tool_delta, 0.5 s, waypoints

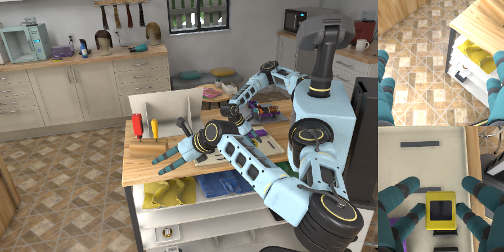R 285 716 1191, 58 81 9, 15 0 -99, 45, tips 19 -31 131, 19 31 131, -19 25 133, -19 -25 133. L -77 477 720, -63 61 49, 61 0 79, 112, tips 19 66 131, 19 -66 131, -19 -66 131, -19 66 131. Base. Camera 793, -3 46 89, 100 6 0

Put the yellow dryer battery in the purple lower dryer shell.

R508489496502501497500m500489498r500511498 L500500500t500500500r500500500 B500500500
